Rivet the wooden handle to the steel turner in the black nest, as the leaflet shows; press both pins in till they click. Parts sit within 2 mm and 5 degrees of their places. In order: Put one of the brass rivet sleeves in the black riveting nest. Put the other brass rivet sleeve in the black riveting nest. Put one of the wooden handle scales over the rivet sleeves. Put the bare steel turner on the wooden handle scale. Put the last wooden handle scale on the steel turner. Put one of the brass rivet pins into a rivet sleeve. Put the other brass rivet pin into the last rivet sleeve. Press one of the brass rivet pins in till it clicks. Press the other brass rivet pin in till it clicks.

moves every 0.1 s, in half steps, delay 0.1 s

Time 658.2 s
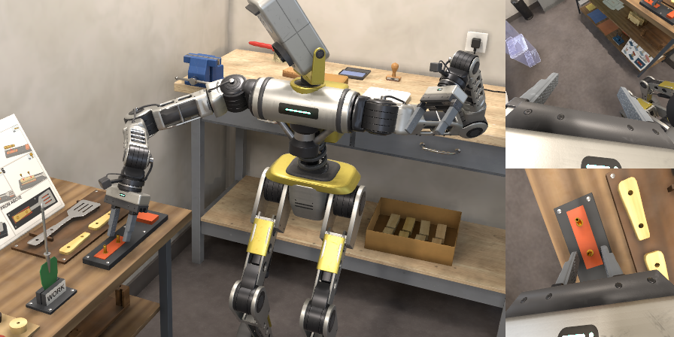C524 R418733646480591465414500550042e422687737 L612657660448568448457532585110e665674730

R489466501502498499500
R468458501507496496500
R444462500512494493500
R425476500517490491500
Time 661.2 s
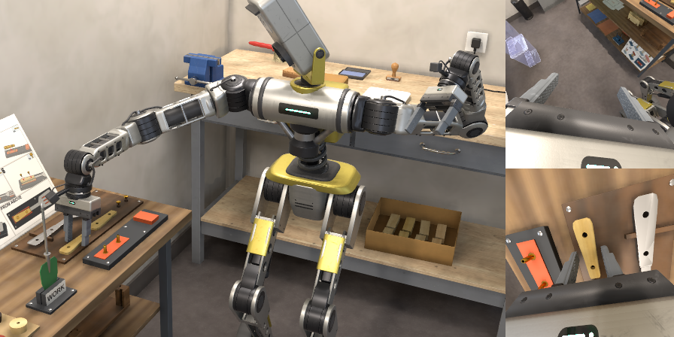C524 R391737646494599484408500538042e426683720 L612657660448568448458532585110e665674730

R500500500500500500467
hold
R500498500
R500484500
R502468501
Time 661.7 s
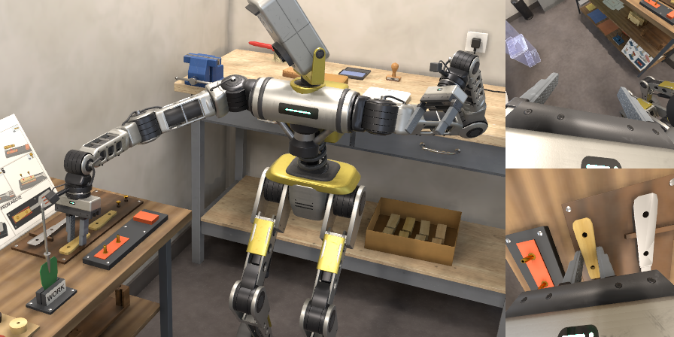C524 R391737646494599484408500538026e426683720 L612657660448568448458532585110e665674730

R511450497
R525442493
R548452487
R570470483500502500500
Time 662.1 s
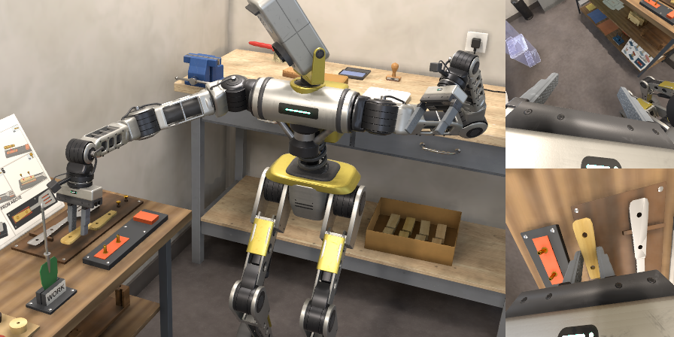C524 R393728646494598484408500538026e425680721 L612657660448568448458532585110e665674730

R581488481
R581500481
R568510483
R548518487501502498500
